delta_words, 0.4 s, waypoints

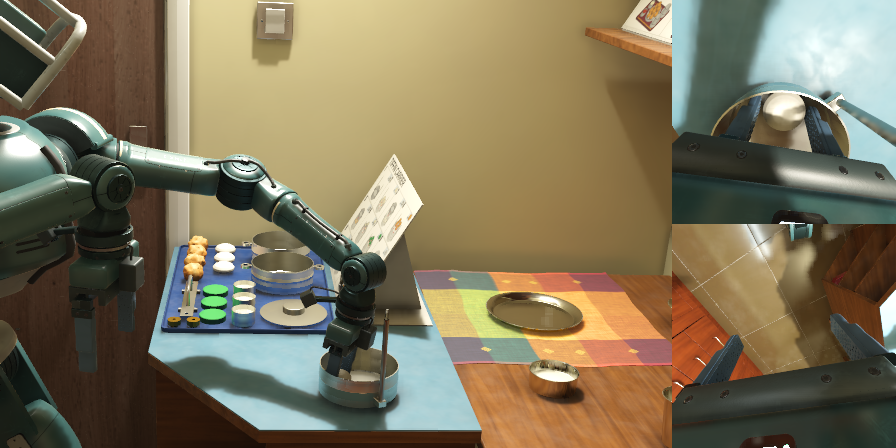R -264 522 1093, 1 100 1, 18 -1 98, 110. L 41 775 1520, -16 98 7, 40 0 91, 56. Base. Camera 797, 1 31 95, 100 -5 0

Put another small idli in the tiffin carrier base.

R right 0 L up 152 away 1 tipaway 0 B500500500
